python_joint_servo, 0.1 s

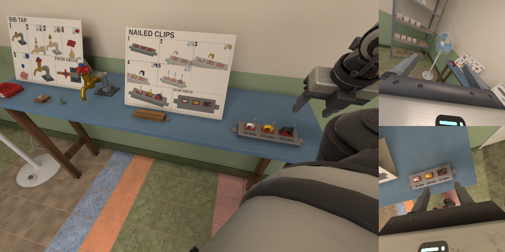R joints 73 147 -72 141 -92 71 56, 151 -507 167, 20 -30 -93, -83 -55 0, 60. L joints 6 55 71 127 -106 86 17, 326 499 424, 99 9 -7, 10 -97 23, 110. Torso joints 375. Head -40 44. Camera 103 -53 431, 55 -46 -70, -64 -77 0
right.servo_j([1.271, 2.560, -1.255, 2.453, -1.603, 1.245, 0.972])
right.gripper.move(0.060)
left.servo_j([0.113, 0.955, 1.246, 2.214, -1.848, 1.499, 0.300])
left.gripper.move(0.110)
torso.move(0.375)
head.move(-0.698, 0.775)

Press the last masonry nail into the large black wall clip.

finish()
